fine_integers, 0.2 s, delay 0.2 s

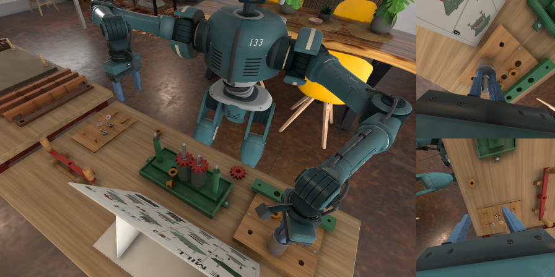R 330 -304 1016, 1 0 -100, 99 -16 1, 70. L 560 296 918, 0 1 -100, -96 -27 -1, 16. Base. Camera 846 181 1475, -66 -24 -72, -38 92 5
33035,-30443,101555,23819,20359,105,7026,56018,29578,91787,-25021,18871,2,1575,0,0,0

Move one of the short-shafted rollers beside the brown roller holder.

33000,-30464,101591,23817,20360,115,7026,55925,29539,91789,-25017,18867,6,2675,-9,-17,-1
